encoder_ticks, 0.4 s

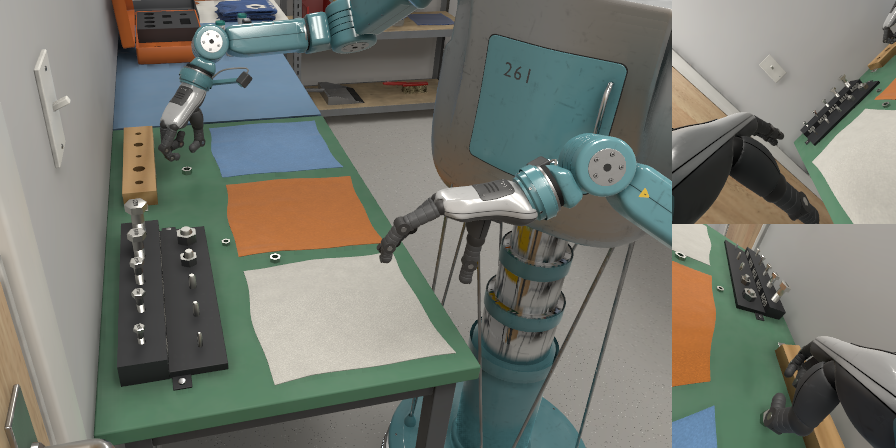R joints -27 48 41 84 81 -59 -46, 299 -613 870, 1 0 -100, 99 12 1, 16, tips 17 25 106, 17 69 108, 6 43 74. L joints 23 27 -47 131 12 -61 24, 407 10 983, 32 -27 -91, -69 59 -42, 96, tips 15 12 123, 21 -106 124, 4 -106 125. Torso joints 364. Base. Camera 971 323 1430, -66 -54 -53, -65 76 4
1741,2594,2515,3005,2970,1375,1528,16,17,25,106,17,69,108,6,43,74,2305,2351,1515,3537,2189,1354,2317,96,15,12,123,21,-106,124,4,-106,125,364,0,0,2048

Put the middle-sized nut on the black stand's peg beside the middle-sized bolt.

1776,2588,2498,2891,3006,1378,1415,16,18,25,106,17,68,108,6,44,73,2305,2351,1515,3537,2189,1354,2317,96,15,12,123,21,-106,124,4,-106,125,364,0,0,2048
